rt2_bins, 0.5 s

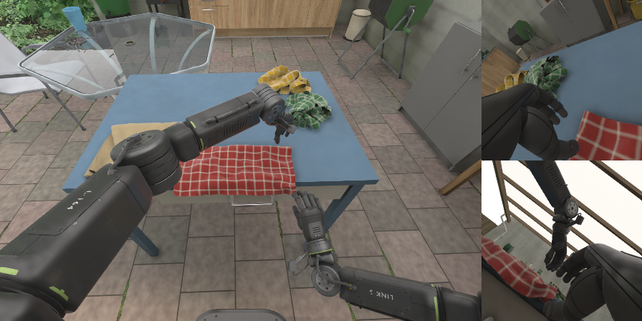R 433 -161 793, 91 19 -38, 37 8 93, 36, tips 13 15 104, 18 63 105, 3 64 105, -11 64 102, -23 66 91. L 624 -133 872, 0 0 -100, -77 64 0, 33, tips 12 -17 104, 17 -62 105, 0 -62 106, -10 -63 102, -23 -64 92. Base. Head 0 50. Camera 131 -2 1345, 64 0 -77, 0 -100 0

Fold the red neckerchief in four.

0 128 128 128 128 128 128 141 128 128 128 128 128 128 128 128 128 128 128 128 128 128 128 128 128 128 129 129 128 151 128 128 128 128 128 128 128 128 128 128 128 128 128 128 128 128 128 128 128 128
